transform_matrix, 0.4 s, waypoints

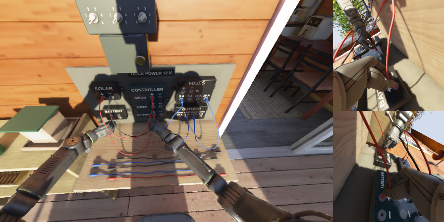R 587 45 117, 97 10 -22, 0 91 42, 0, tips 13 35 104, 17 43 105, 0 47 105, -8 33 56, -18 32 50. L 589 286 105, 97 -1 -24, 1 100 0, 1, tips 12 -31 104, 17 -41 103, 6 -46 105, -9 -34 52, -18 -32 47. Base. Camera 132 -3 654, 70 -4 -71, -6 -100 0
right matrix: -0.239 -0.002 0.971 0.587 0.411 0.906 0.103 0.045 -0.880 0.424 -0.215 0.117; gripper: 0.000; thumb: 0.013 0.035 0.104; index: 0.017 0.043 0.105; middle: 0.000 0.047 0.105; ring: -0.008 0.033 0.056; little: -0.018 0.032 0.050
left matrix: -0.244 0.007 0.970 0.589 0.005 1.000 -0.006 0.286 -0.970 0.003 -0.244 0.105; gripper: 0.001; thumb: 0.012 -0.031 0.104; index: 0.017 -0.041 0.103; middle: 0.006 -0.046 0.105; ring: -0.009 -0.034 0.052; little: -0.018 -0.032 0.047
base: 0.000 0.000 0.000

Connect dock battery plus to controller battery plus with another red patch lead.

right matrix: -0.241 0.002 0.970 0.597 0.412 0.905 0.101 0.039 -0.878 0.425 -0.219 0.116; thumb: 0.009 0.036 0.103; index: 0.017 0.045 0.105; middle: 0.003 0.036 0.100
left matrix: -0.245 0.004 0.970 0.601 0.005 1.000 -0.003 0.290 -0.970 0.004 -0.245 0.105; gripper: 0.000; thumb: 0.013 -0.045 0.101; index: 0.020 -0.048 0.106; middle: 0.004 -0.043 0.103; ring: -0.009 -0.034 0.053
